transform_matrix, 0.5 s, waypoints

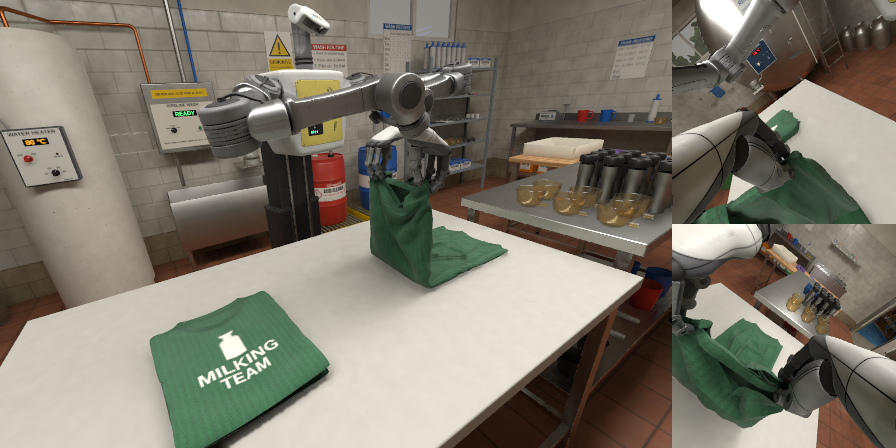R 617 -152 1107, -2 -6 -100, 29 96 -7, 1, tips 18 44 133, 25 62 135, 6 62 135, -11 57 131. L 439 -98 1108, -3 -12 -99, 28 95 -13, 1, tips 17 -44 134, 25 -61 136, 7 -61 136, -11 -55 132. Base. Camera 953 -811 1308, -65 66 -37, 73 68 -7
right matrix: -0.958 0.285 -0.021 0.617 0.286 0.956 -0.062 -0.152 0.002 -0.065 -0.998 1.107; gripper: 0.001; thumb: 0.018 0.044 0.133; index: 0.025 0.062 0.135; middle: 0.006 0.062 0.135; ring: -0.011 0.057 0.131
left matrix: -0.958 0.283 -0.035 0.439 0.285 0.951 -0.120 -0.098 -0.001 -0.125 -0.992 1.108; gripper: 0.001; thumb: 0.017 -0.044 0.134; index: 0.025 -0.061 0.136; middle: 0.007 -0.061 0.136; ring: -0.011 -0.055 0.132
base: 0.000 0.000 0.000

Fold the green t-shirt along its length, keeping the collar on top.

right matrix: -0.932 0.360 -0.030 0.588 0.362 0.930 -0.067 -0.239 0.004 -0.074 -0.997 1.107; gripper: 0.000; thumb: 0.019 0.057 0.128; index: 0.024 0.053 0.132; middle: 0.006 0.057 0.133
left matrix: -0.932 0.360 -0.042 0.416 0.362 0.925 -0.113 -0.170 -0.002 -0.121 -0.993 1.107; gripper: 0.000; thumb: 0.018 -0.059 0.128; index: 0.023 -0.051 0.131; middle: 0.006 -0.055 0.133; ring: -0.011 -0.054 0.131
base: 0.011 0.033 0.074
